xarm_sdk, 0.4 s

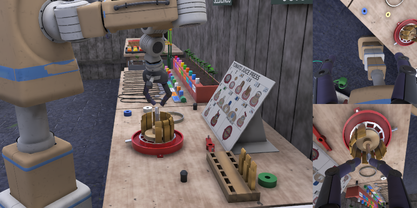R 364 -266 190, 27 15 -95, -39 92 3, 16, tips 0 -17 146, 0 16 146. L 396 104 421, 0 0 -100, 0 -100 0, 126, tips 0 75 146, 0 -74 147. Base. Camera -453 -960 533, 72 62 -31, 65 -76 -2
right.set_servo_cartesian([363.8, -266.0, 190.2, 178.0, 17.7, -157.9])
right.set_gripper_position(110)
right.move_thumb(0.0, -16.8, 145.6)
right.move_index(0.0, 16.2, 146.5)
left.set_servo_cartesian([396.5, 103.8, 421.4, -179.9, 0.1, 0.0])
left.set_gripper_position(850)
left.move_thumb(0.0, 74.6, 146.0)
left.move_index(0.0, -74.0, 146.6)
base.move(0.0, 0.0, 0.0)

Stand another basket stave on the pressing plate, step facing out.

right.set_servo_cartesian([357.6, -378.4, 182.8, 178.7, 17.8, -150.8])
right.set_gripper_position(109)
right.move_thumb(0.0, -16.0, 145.6)
right.move_index(0.0, 16.3, 146.4)
left.set_servo_cartesian([395.9, 103.1, 421.7, -179.9, 0.1, 0.0])
